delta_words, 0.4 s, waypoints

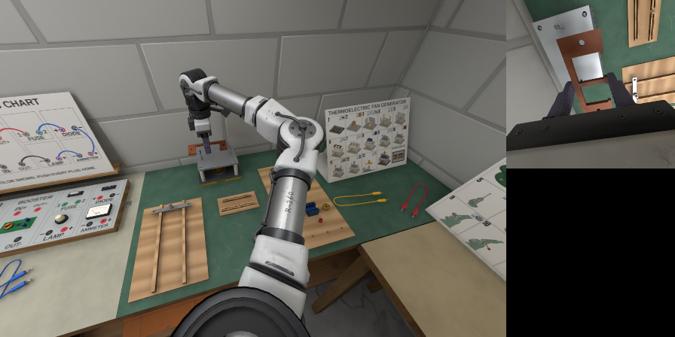R -171 414 562, 0 100 -1, 26 0 -97, 55. Base. Camera 589, 0 69 72, 100 0 0

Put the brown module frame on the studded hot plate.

R right 16 down 12 away 38 tipaway 1 ccw 1 close 9 B500500500
